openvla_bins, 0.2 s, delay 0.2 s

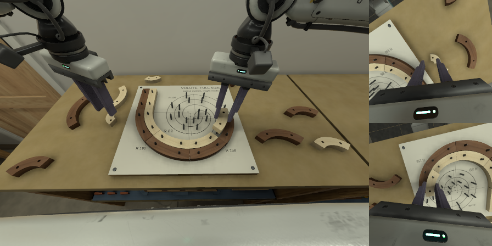R 120 -24 378, -2 64 77, -94 -26 20, 28. L -250 -45 389, -10 58 81, -93 -34 13, 38. Base. Head -2 53. Camera 366, 0 -60 -80

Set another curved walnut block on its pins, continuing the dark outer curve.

128 128 129 128 127 127 34 85 116 137 132 111 108 77 128 128 128 128 128
